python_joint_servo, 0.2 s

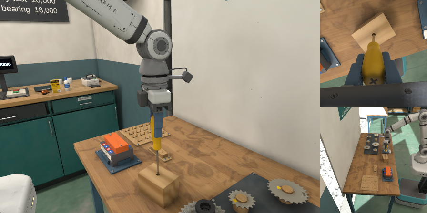R joints -3 14 112 1 55 9, 511 28 215, -2 1 -100, -11 -99 0, 27. Torso joints 494. Camera 319 -433 446, 39 87 -31, 91 -42 -3
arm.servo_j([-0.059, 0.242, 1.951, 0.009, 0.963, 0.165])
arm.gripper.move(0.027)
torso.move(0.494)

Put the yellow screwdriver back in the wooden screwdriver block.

arm.servo_j([-0.059, 0.273, 1.979, 0.010, 0.906, 0.163])
arm.gripper.move(0.000)
